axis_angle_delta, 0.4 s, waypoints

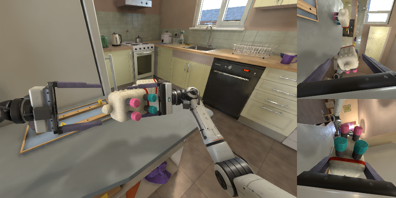R 549 -23 194, 0 100 0, 34 0 94, 102. L 521 96 214, 27 -94 -22, 29 -14 95, 128. Base. Camera 158 -17 453, 83 -16 -54, -19 -98 0

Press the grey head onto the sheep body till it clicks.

right position: 0.0 0.0 0.0; rotation: 0.04 0.83 -0.55 0.2; gripper: 9.3
left position: -1.0 -7.7 -0.9; rotation: -0.64 0.21 -0.74 20.3
base: 0.0 0.0 0.0
